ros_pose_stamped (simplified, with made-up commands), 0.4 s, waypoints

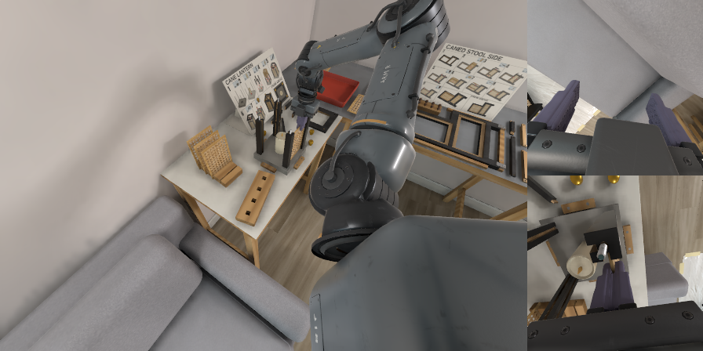R 57 -753 204, 2 3 -100, -86 50 0, 3. L 634 97 176, 0 0 -100, 0 -100 0, 94. Base. Head -86 55. Camera 165 -72 794, 4 -58 -82, -100 -7 0
right_pose: {position: {x: 0.0574, y: -0.7532, z: 0.2040}, orientation: {x: -0.498, y: 0.867, z: 0.009, w: 0.014}}
right_gripper: {position: 0.0028}
left_pose: {position: {x: 0.6340, y: 0.0971, z: 0.1763}, orientation: {x: 1.000, y: 0.000, z: 0.000, w: 0.000}}
left_gripper: {position: 0.0940}
base: {forward: 0.0000, left: 0.0000, turn_left: 0.000}
head: {pan: -1.501, tilt: 0.953}

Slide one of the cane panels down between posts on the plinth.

right_pose: {position: {x: 0.0573, y: -0.7534, z: 0.2029}, orientation: {x: -0.498, y: 0.867, z: 0.009, w: 0.014}}
right_gripper: {position: 0.0218}
left_pose: {position: {x: 0.6341, y: 0.0970, z: 0.1765}, orientation: {x: 1.000, y: 0.000, z: 0.000, w: 0.000}}
head: {pan: -1.499, tilt: 0.953}
